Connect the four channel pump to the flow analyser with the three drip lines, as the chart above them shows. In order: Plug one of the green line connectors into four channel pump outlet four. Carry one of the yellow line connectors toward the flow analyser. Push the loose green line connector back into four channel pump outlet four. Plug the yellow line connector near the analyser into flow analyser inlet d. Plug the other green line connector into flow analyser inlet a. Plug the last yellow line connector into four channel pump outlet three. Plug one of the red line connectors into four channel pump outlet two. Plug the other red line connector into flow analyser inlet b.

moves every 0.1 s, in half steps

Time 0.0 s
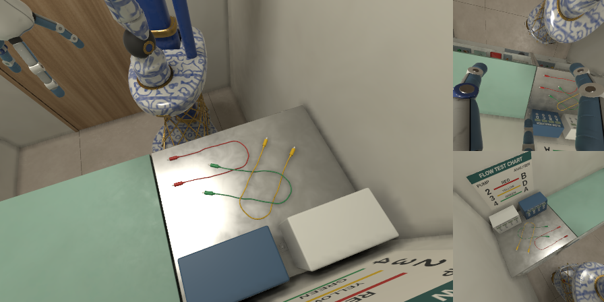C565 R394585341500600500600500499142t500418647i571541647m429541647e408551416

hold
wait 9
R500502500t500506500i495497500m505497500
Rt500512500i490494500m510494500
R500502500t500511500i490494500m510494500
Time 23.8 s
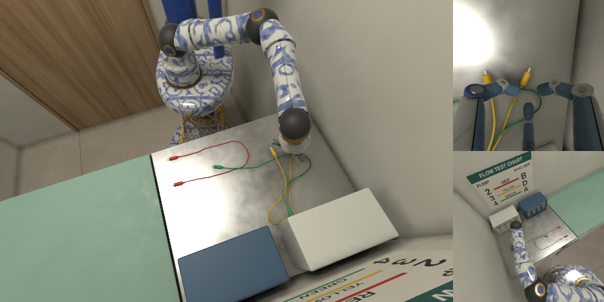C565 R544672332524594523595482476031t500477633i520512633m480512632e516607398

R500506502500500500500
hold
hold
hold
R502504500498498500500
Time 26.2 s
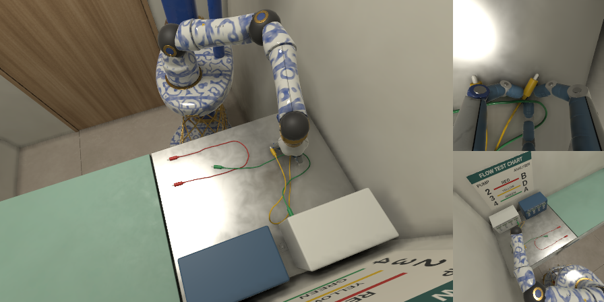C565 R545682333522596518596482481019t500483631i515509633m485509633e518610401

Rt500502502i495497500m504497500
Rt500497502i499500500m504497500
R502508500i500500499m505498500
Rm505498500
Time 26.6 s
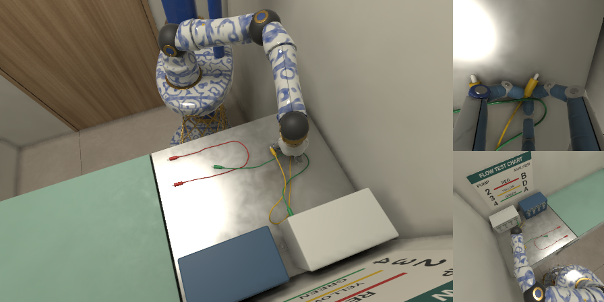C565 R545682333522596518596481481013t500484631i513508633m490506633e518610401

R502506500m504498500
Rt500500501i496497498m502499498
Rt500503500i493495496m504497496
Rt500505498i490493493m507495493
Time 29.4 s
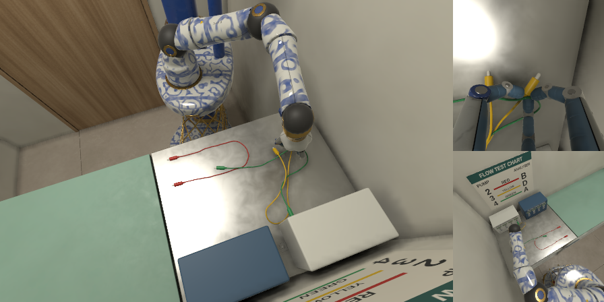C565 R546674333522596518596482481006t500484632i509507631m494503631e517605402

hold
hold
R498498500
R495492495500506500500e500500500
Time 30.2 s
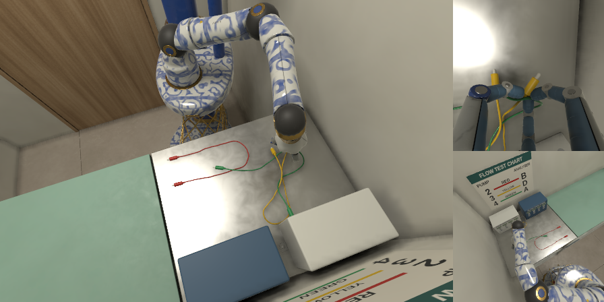C565 R540670329525595517591483462006t500484632i509507631m495503631e515604399

R438478455510558499500t500510495i488491491m510494492e484486471
R436480450510560497500t500511494i487491490m512493491e482488469
R436484450510562497500t500512493i486490488m513493489e482490469
R436488450511562495500t500513492m513492488e482492469
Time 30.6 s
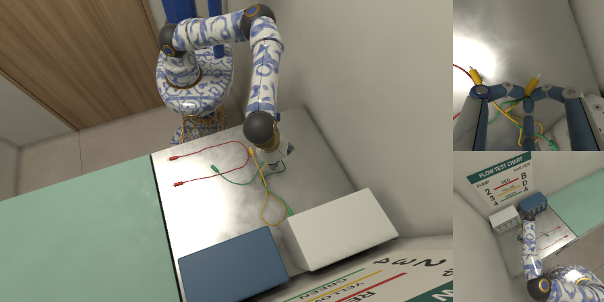C565 R527666318533594511564486424006t500485632i509507632m495503631e511601393

R436490452509560493500i485489487m513492488e482492469
R434492452509560493500i485490488e482492471
R434494450507562493500e482494471
R435498448505562491500e484496473
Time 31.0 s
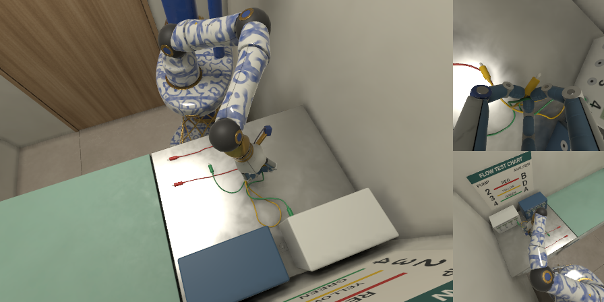C565 R512664307541591500521490403005t500485632i509507632m495503631e507600386

R434500450505560491500e484498473
R432502450503560490500e486502474
R434504450501560490500e487504476
R435506448501560490500e487504476
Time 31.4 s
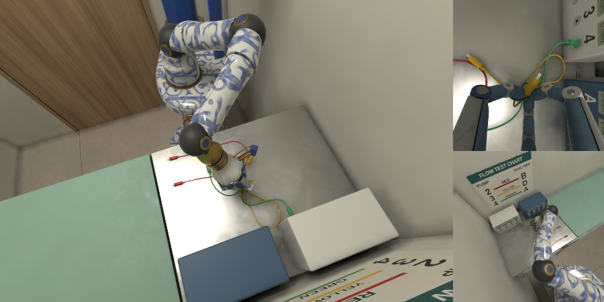C565 R498664296545588483475494403005t500485632i509507632m495503631e504600380

R433510446502560488500e487508476
R433512446499558490500e489512476
R433514444497558492500e491514478
R434518442495556491500e491516478
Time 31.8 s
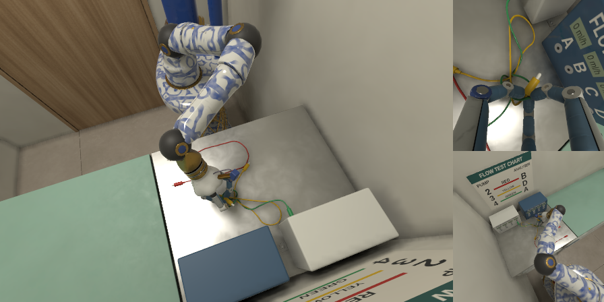C565 R483667283540585464435498424005t500485632i509507632m495503631e501602374

R432522440493554491500e490522474
R430526435493550493500e486528468
R433528434495546495500e481532463
R446528440497530495500e477532462
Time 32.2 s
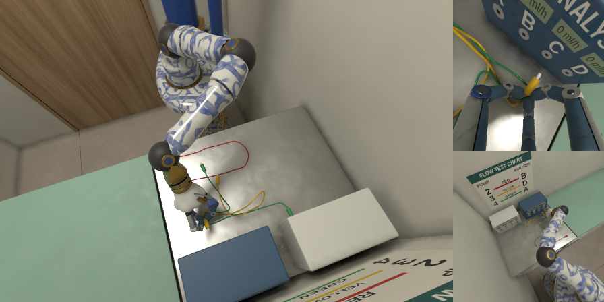C565 R467672269528581448411501454005t500485632i508507631m495503631e497607367

R459524450496514499500
R473516462
R486510474498502502500
R492504487
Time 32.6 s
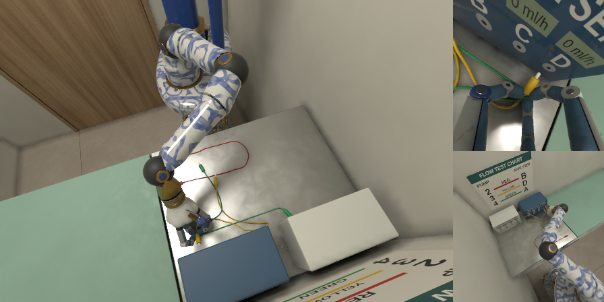C565 R463676260525580446408501460004t500485632i508505631m495501631e492612361

hold
hold
hold
hold
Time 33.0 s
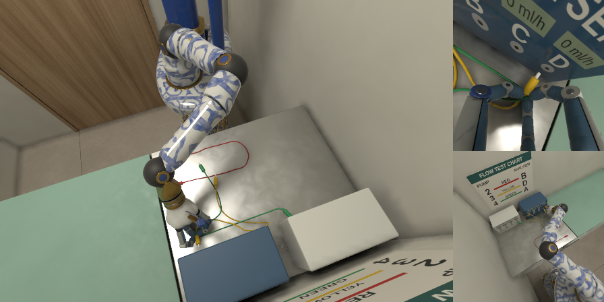C565 R463676260525580445408501460004t500485632i508505631m495501631e492612360

R490500497502502500500
R489502494504504499500
R489504492504506499500
R487504490504506499500
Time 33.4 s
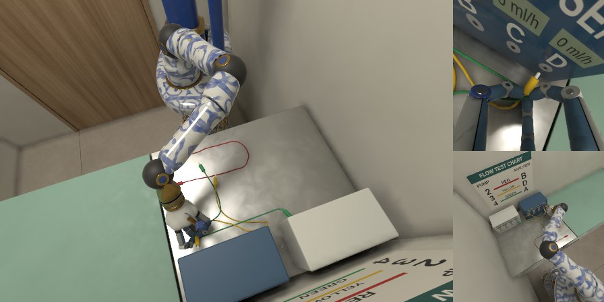C565 R462677259524581447407504463004t500484632i508505631m495501631e491612360

R490502486
R490500486
R492498489
R497496490
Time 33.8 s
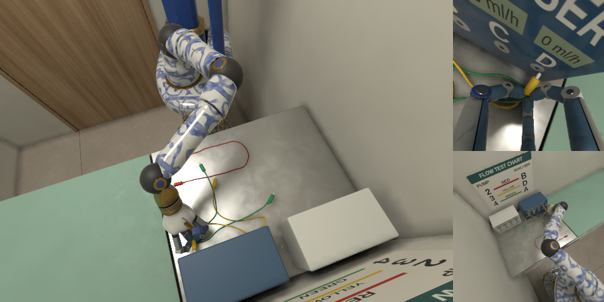C565 R460677256523581447406504465004t500485632i508506631m495502631e489613358

Rt500509495i490493493m510495493
R505498497
R502494498494500499500
R500490500486502496500t500510494i489492491m511494491
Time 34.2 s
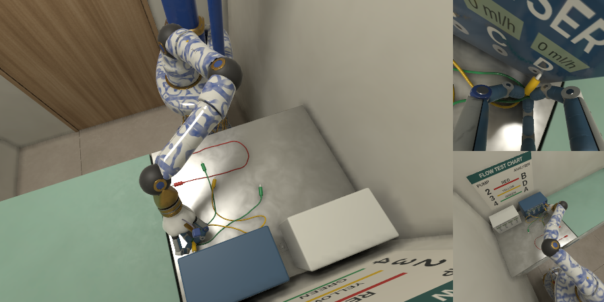C565 R461676256524580446406504465005t500485632i508506632m494503632e489613358

R500486502481502493500t500511493i487491490m513493489e514496512
R498484502479500493500t500510494i488492491m511494491
R497484504479500493500i489493492m510495492
R497484504479502493500
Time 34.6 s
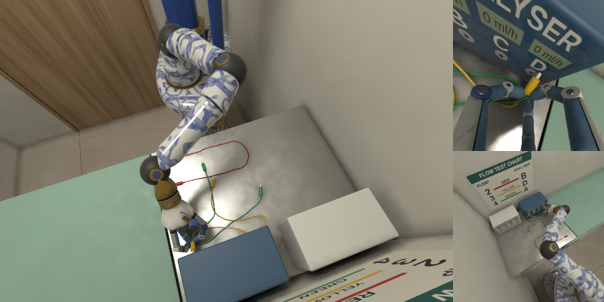C565 R461673256527570434406504465005t500485633i508506632m494503632e492611361

R498490502486502496500
hold
hold
R499498510500504500500
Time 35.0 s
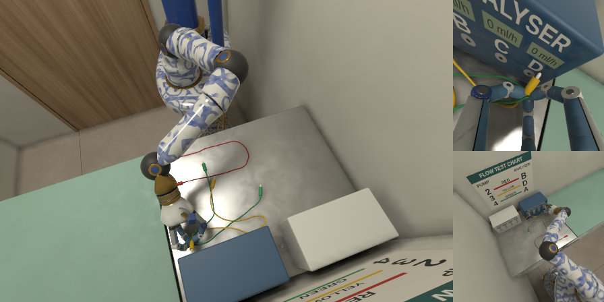C565 R460671256528565430406503466005t500486633i508506632m494503632e493610362

R495496520504512501500
R495496523510528503500
R496498526513542506500i488492491m511494491e544494547
R500498528519554507500t500511493i487491489m513493489e547502549
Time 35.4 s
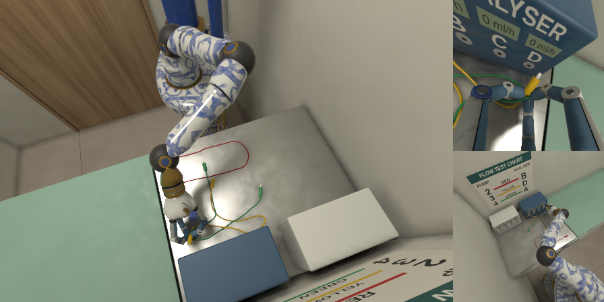C565 R459671261513570430401503485005t500486633i508506632m494503632e499608368

R500498526521562507500t500512492i486490488m514492488e540510542
R501500520521566505500t500513491i485490487m515492487e532526527
R501500518522566501500e523544507
R500500516522566499500e510552489
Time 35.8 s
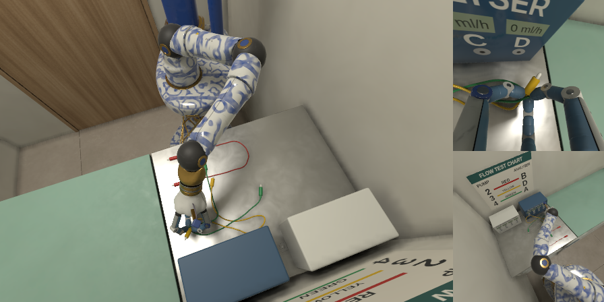C565 R458671266481581444405500531004t500486632i508506632m495503632e506613374

R498502516523566497500e494552473
R496504516523566495500
R496506516521566493500
R496506516520566489500
